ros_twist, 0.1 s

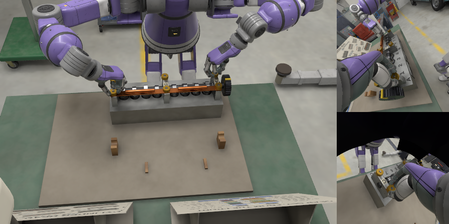R 427 -251 157, 0 0 -100, -50 87 0, 16, tips 14 32 124, 24 63 125, 6 63 125, -10 41 58. L 355 123 153, 0 0 -100, -22 97 0, 17, tips 15 -31 124, 23 -63 125, 6 -62 125, -10 -40 59. Base. Camera 1261 -134 1001, -65 6 -76, 8 100 1

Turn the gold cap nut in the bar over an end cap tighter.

right_twist: {linear: {x: 0.000, y: 0.000, z: 0.000}, angular: {x: 0.00, y: 0.00, z: -0.63}}
right_gripper: {position: 0.001}
right_thumb: {thumb_x: 0.000, thumb_y: 0.000, thumb_z: 0.000}
right_index: {index_x: 0.000, index_y: 0.000, index_z: 0.000}
right_middle: {middle_x: 0.000, middle_y: 0.000, middle_z: 0.000}
right_ring: {ring_x: 0.000, ring_y: 0.000, ring_z: 0.000}
left_twist: {linear: {x: 0.000, y: 0.000, z: 0.000}, angular: {x: -0.01, y: -0.03, z: -0.61}}
left_gripper: {position: 0.001}
left_thumb: {thumb_x: 0.000, thumb_y: 0.000, thumb_z: 0.000}
left_index: {index_x: 0.000, index_y: 0.000, index_z: 0.000}
left_middle: {middle_x: 0.000, middle_y: 0.000, middle_z: 0.000}
left_ring: {ring_x: 0.000, ring_y: 0.000, ring_z: 0.000}
cmd_vel: {linear: {x: 0.000, y: 0.000}, angular: {z: 0.00}}
